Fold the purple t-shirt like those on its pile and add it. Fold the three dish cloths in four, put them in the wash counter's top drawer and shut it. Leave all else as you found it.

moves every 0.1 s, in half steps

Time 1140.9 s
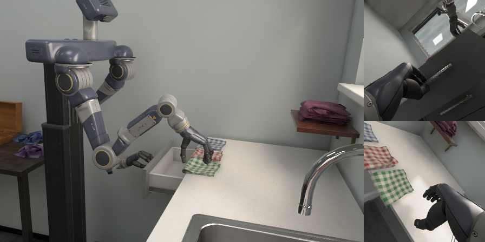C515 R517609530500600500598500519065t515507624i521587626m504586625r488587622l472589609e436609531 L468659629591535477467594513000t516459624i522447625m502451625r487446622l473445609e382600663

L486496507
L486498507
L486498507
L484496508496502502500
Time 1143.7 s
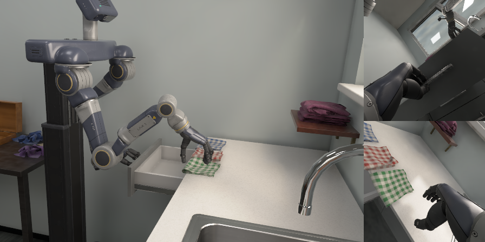C515 R517609530500600500598500519065t515507624i521587626m504586625r488587622l472589609e436609531 L451659633589540477463592515000t516459624i522447625m502451625r488447622l473445609e375593665

L484496508
L484496508498500501500
L484496508
L485496510
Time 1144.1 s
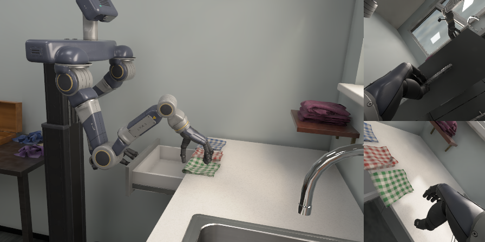C515 R517609530500600500598500519065t515507624i521587626m504586625r488587622l472589609e436609531 L448659634589540477463592515000t516459624i522447625m502451625r488447622l472445609e375592665

L487496509498500501500
L487496509
L484496508
L484496508496500502500
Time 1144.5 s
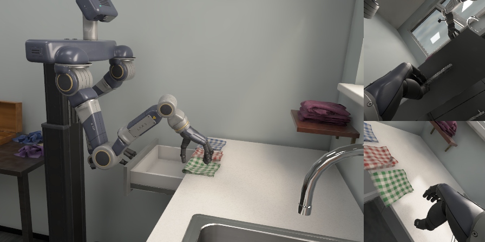C515 R517609530500600500598500519065t515507624i521587626m504586625r488587622l472589609e436609531 L446659634588540477462591515000t516459624i522447625m502451625r488447622l472445609e374591665

L485496510
L487496509499500503500
L485496510
L485496510m503507495l501502500
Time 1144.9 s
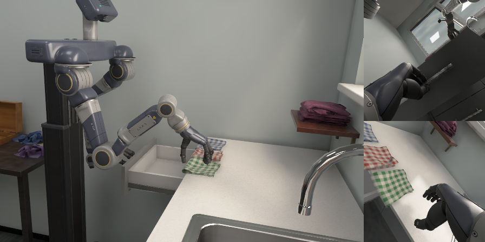C515 R517609530500600500598500519065t515507624i521587626m504586625r488587622l472589609e436609531 L444659635588542476461591515000t516459624i522447625m502451625r488447622l472445609e373590666

L485496510
L484496508
L484496508
L486496507498500501500
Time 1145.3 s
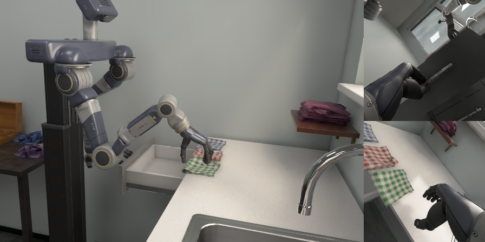C515 R517609530500600500598500519065t515507624i521587626m504586625r488587622l472589609e436609531 L441659636588542476461591515000t517459624i522447625m506451624r488448622l473444610e373589666

L486496507
L486496507
L484496508
L484496508
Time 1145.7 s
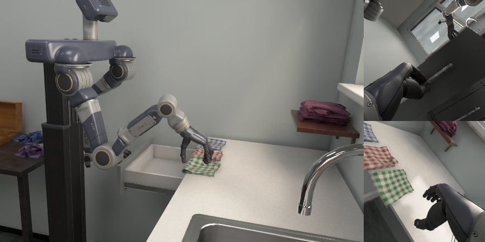C515 R517609530500600500598500519065t515507624i521587626m504586625r488587622l472589609e436609531 L439659636587542476460590515000t517458624i522447625m506451624r488448622l473444610e372589666

L484496508499500503500
L486496507l501504499
L488496508
L490496507
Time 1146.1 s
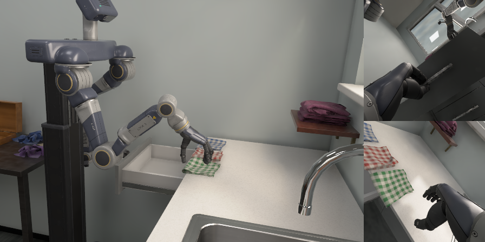C515 R517609530500600500598500519065t515507624i521587626m504586625r488587622l472589609e436609531 L437659637587544476459590516000t517458624i522447625m506451624r488448622l473444610e372588666

L492496506
hold
hold
L498500501500500500500
hold
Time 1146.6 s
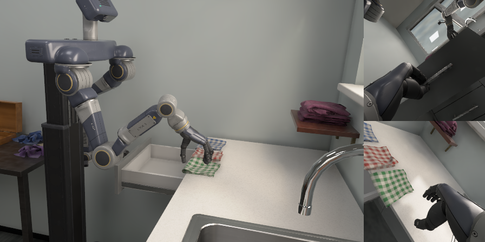C515 R517609530500600500598500519065t515507624i521587626m504586625r488587622l472589609e436609531 L436659637587544477459590516000t517458623i522447625m506451624r488448622l473444610e372588666

hold
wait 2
L498500501500500500500
Lm499507496l502504498
hold
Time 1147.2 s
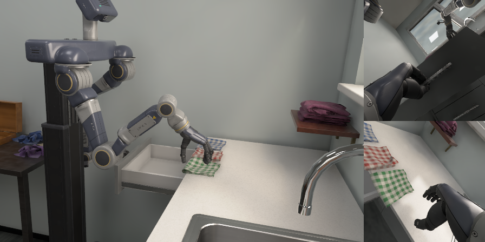C515 R517609530500600500598500519065t515507624i521587626m504586625r488587622l472589609e436609531 L436659637587544477460590517000t517457623i522447625m505451624r488448622l473444610e372588666

hold
L497496504496500500500t502478489i498511495m500504498r500502499l501502499
L495494507t500497499i500501500m501501500r500501500l500501500
L495494507496500500500t500502500i501498500m501499500r500499500l500499500
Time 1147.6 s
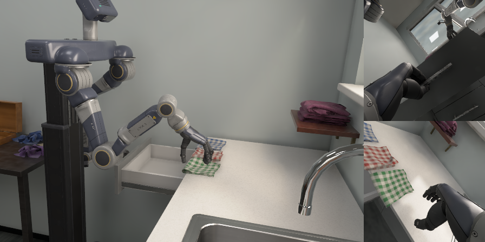C515 R517609530500600500598500519065t515507624i521587626m504586625r488587622l472589609e436609531 L436659637587543476459590516000t517459624i521447625m504451624r488448622l473444609e372588666

Lt500502500i501497500m501497500r500497500l500497500
L495496504496500502500t499502500i500497500m500496500r500496500l500497500
Lt499504499i500494500m500491500r500495500l500493500
Lt498515499i500486500m500479501r500486500l499486500
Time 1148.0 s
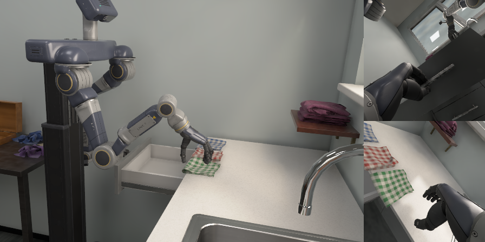C515 R517609531500600500598500519065t515507624i521587626m504586625r488587622l472589609e436609531 L436659637587544476459590514005t517463624i522442625m505446625r488444622l474440609e371587666

Lt498523500i499483501m500478500r500483500l499486501
L500498500498500501500t499516501m499485500l500489500
Lt500506501i499494500m499495500r500492500l500493500
hold
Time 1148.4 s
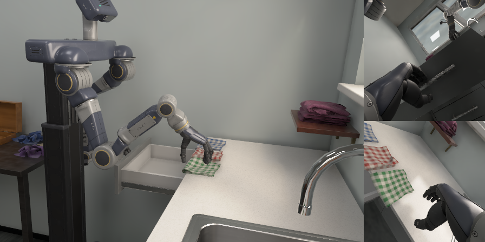C515 R517609530500600500598500519065t515507624i521587626m504586625r488587622l472589609e436609531 L436658637586544475458590513043t515483624i521426626m504425625r488427622l473424610e371587667

Lt500499500i500499500
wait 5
L497500499
hold
hold
hold
L492500502
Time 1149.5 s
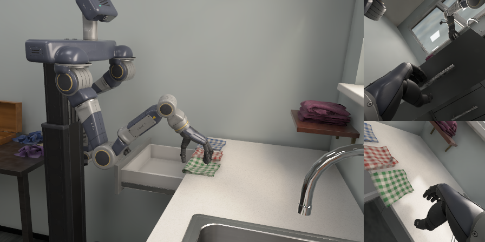C515 R517609530500600500598500519065t515507624i521587626m504586625r488587622l472589609e436609531 L436658637586544475458590513042t515481624i521425626m504425625r488425622l473422610e371587666

L484498503501500502500
L476498505500500504500
L474498506
L478498504501500502500
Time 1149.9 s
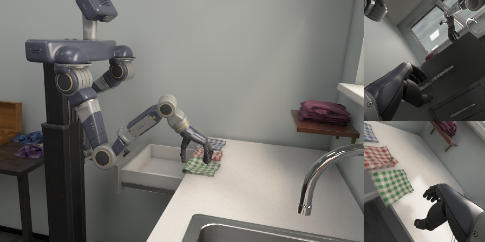C515 R517609530500600500598500519065t515507624i521587626m504586625r488587622l472589609e436609531 L431658638585546475456589513042t515481624i521425626m504425625r488425622l473422610e370585667

L481498503501500502500
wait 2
L498500501
hold
R498498501 L498498501
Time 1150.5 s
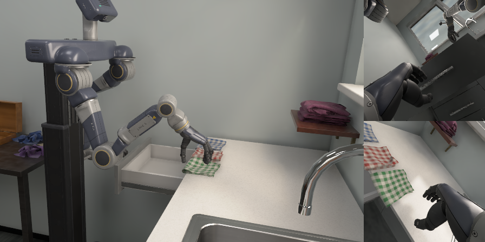C515 R517609530500600500598500519065t515507624i521587626m504586625r488587622l472589609e436609531 L429658639585546475456589514042t515481624i521425626m504425625r488425622l473422610e369585667

R498492501e500492500 L498492501e499490503
R498478501e500480500 L498480501e501478502
R498464501e500466500 L500466500e500464500
R498454501e504458498 L500454500e496454502
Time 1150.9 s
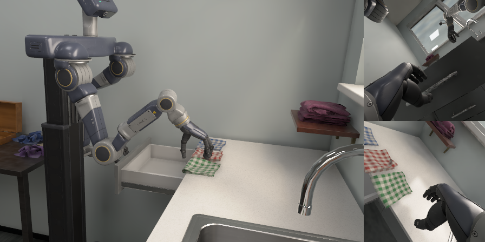C515 R517603531500600500598500519065t515507624i521587626m504586625r488587622l472589609e436605531 L429652639585547475456589514042t515481624i521425626m504425625r488425622l473422610e369580667

R498450501e505456497 L498450501e495450503
R497452499e504458498 L497454499e496452502
R499456498e502460499 L497458499e498458501
R500462500e498462501 L500462500e500462500
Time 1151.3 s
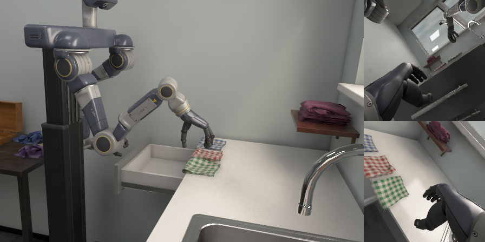C515 R517593530500600500598500519065t515507624i521587626m504586625r488587622l472589609e437595531 L429642639585547475455588514042t515481624i521425626m504425625r488425622l473422610e368570667

R498464501e498462501 L500464500e502462499
R498460501e498460501 L500460500e500460500
R498458501e500458500 L498458501e500458500
R498458501e500458500 L498458501e500458500
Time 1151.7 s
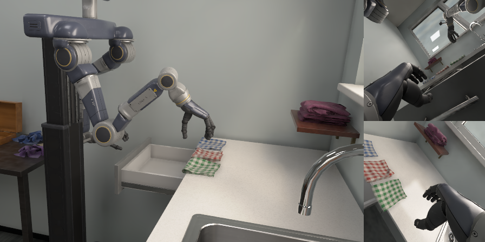C515 R517584531500600500598500519065t515507624i521587626m504586625r488587622l472589609e437587531 L429633639585547475455588514042t515481624i521425626m504425625r488425622l473422610e368561667

R498460501e498460501 L498460501e500460500
R498464501e496462502 L498464501e502464499
R498474501e493466504 L498474501e507472496
R497488499e495480503
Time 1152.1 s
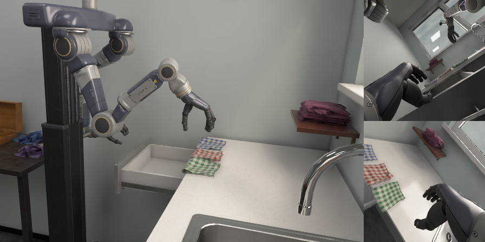C515 R517578531500600500598500519065t515507624i521587626m504586625r488587622l472589609e436578531 L429627639585547475456589514042t515481624i521425626m504425625r488425622l473422610e369553667

hold
hold
R500496500
hold
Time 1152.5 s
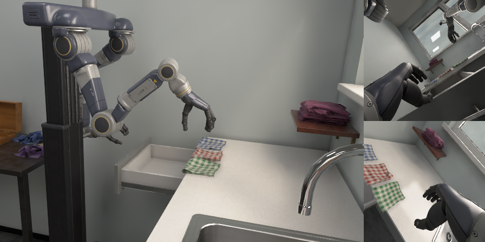C515 R517578530500600500598500519065t515507624i521587626m504586625r488587622l472589609e436578531 L429627639585546475456589514042t515481624i521425626m504425625r488425622l473422610e369553667

Lt500502500i500498500m500498500r500497500l500498500
L504498498501500502500
L508498498r500498500
L519496497500502504500
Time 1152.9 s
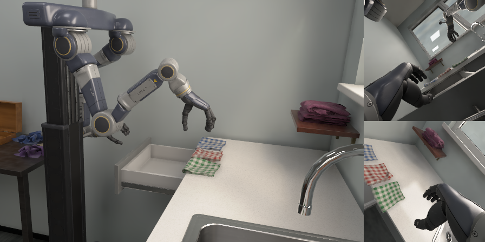C515 R517578530500600500598500519065t515507624i521587626m504586625r488587622l472589609e436578531 L431627638584548475454588514045t515483624i521423626m504423625r488422622l473420610e369553667

L530494497500502504500
L540494496501500506500
L549492496503500510500
L557492494503502510500
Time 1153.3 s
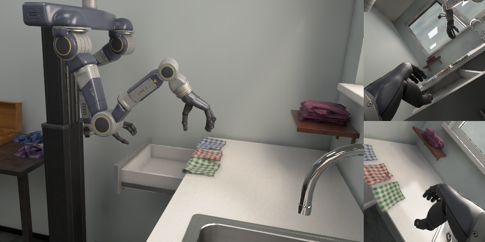C515 R517578530500600500598500519065t515507624i521587626m504586625r488587622l472589609e436578531 L440626637581553475449585516045t515483624i521423626m504423625r488422622l473420610e368550669

L563492496503502510500
L564494500503500510500
L565494501502498508500
L563494502503496505500
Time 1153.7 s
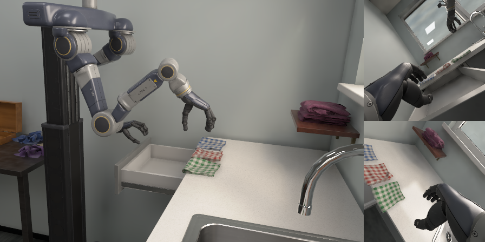C515 R517578530500600500598500519065t515507624i521587626m504586625r488587622l472589609e436578531 L455625637577559476444581517045t515483624i521423626m504423625r488422622l473420610e369550672

L563496507502496504500
L564496509502498504500
L565494510501498506500
L565496510501496506500
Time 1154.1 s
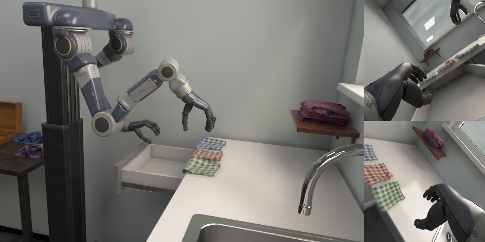C515 R517578530500600500598500519065t515507624i521587626m504586625r488587622l472589609e436578531 L470624639575562478440578516045t515483624i521423626m504423625r488422622l473420610e372553673

L565496510503496505500
L563496511503498505500
L564498509503498505500
L563500507502498504500
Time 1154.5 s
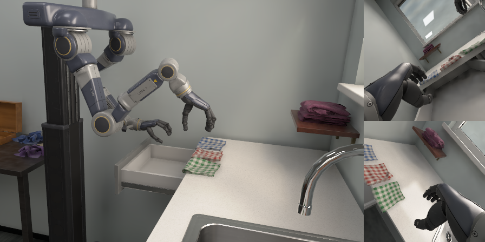C515 R517578530500600500598500519065t515507624i521587626m504586625r488587622l472589609e436578531 L484624641573566481436575517045t515483624i521423626m504423625r488422622l473420610e376558673

L563500507
L563502505
L563506505
L563508505501498502500
